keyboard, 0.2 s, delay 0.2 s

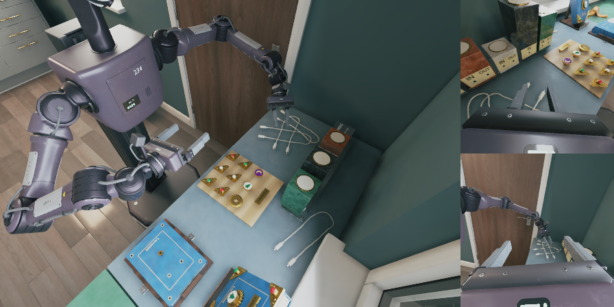R -115 473 426, 55 7 83, 81 -25 -52, 110. L 231 716 698, 8 61 -79, -100 1 -9, 40. Base. Camera 835, 0 80 60, 100 0 0

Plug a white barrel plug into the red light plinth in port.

L> d13 f19 s12 k1 e2
